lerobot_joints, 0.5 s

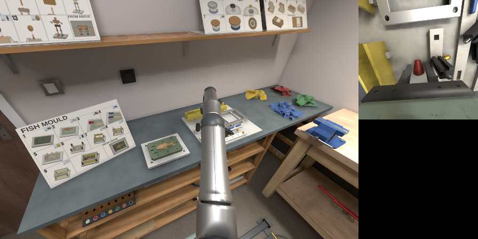R joints 30 66 -7 35 7 79 56, 652 -385 898, 0 0 -100, -100 1 0, 36. Torso joints 485. Base. Camera 12 114 1511, 73 -33 -60, -41 -91 0
{"j1.pos": 30.2, "j2.pos": 66.3, "j3.pos": -7.1, "j4.pos": 34.9, "j5.pos": 6.7, "j6.pos": 79.1, "j7.pos": 56.4, "grip.pos": 33, "t1.pos": 485.0, "forward.pos": 0.0, "left.pos": 0.0, "turn_left.pos": 0.0}

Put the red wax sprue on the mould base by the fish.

{"j1.pos": 30.1, "j2.pos": 66.5, "j3.pos": -7.1, "j4.pos": 35.5, "j5.pos": 6.8, "j6.pos": 78.3, "j7.pos": 56.4, "grip.pos": 33, "t1.pos": 485.0, "forward.pos": 0.0, "left.pos": 0.0, "turn_left.pos": 0.0}
